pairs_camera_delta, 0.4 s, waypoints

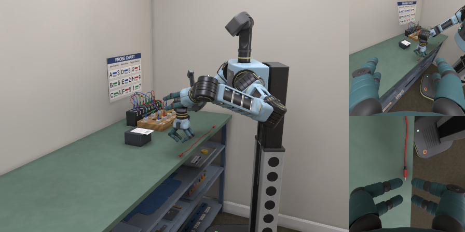R 37 137 1678, 0 96 29, 91 12 -41, 14, tips 19 -15 109, 19 15 109, -19 16 109, -19 -16 109. L 33 -52 1216, -30 14 94, 94 -9 32, 112, tips 19 66 131, 19 -66 131, -19 -66 131, -19 66 131. Base. Camera 685, 0 -96 -28

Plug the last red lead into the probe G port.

R: position x=+6 y=+59 z=+42 rotation rx=+0.0 ry=+0.6 rz=+0.1 grip=-6 thumb thumb_x=+0 thumb_y=+3 thumb_z=-1 index index_x=+0 index_y=-4 index_z=-1 middle middle_x=+0 middle_y=-4 middle_z=-1 ring ring_x=+0 ring_y=+4 ring_z=-1 | L: position x=+0 y=+0 z=+1 rotation rx=-0.1 ry=+0.0 rz=+0.0 thumb thumb_x=+0 thumb_y=+0 thumb_z=+0 | base forward=+0 left=+0 turn_left=+0.0
